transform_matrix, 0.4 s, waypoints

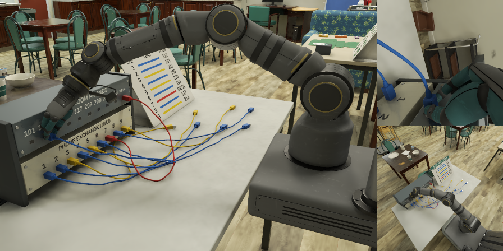R 652 228 978, 51 6 -86, -10 100 1, 2, tips 16 30 103, 14 51 106, 6 38 52. Base. Camera 48 768 1312, 37 -84 -39, -91 -40 0
matrix: -0.854 -0.097 0.512 0.652 -0.075 0.995 0.062 0.228 -0.515 0.015 -0.857 0.978; gripper: 0.002; thumb: 0.016 0.030 0.103; index: 0.014 0.051 0.106; middle: 0.006 0.038 0.052
base: 0.000 0.000 0.000

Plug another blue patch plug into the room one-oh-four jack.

matrix: -0.851 -0.090 0.517 0.651 -0.071 0.996 0.056 0.227 -0.520 0.011 -0.854 0.979; gripper: 0.000; thumb: 0.015 0.037 0.101; index: 0.015 0.043 0.103
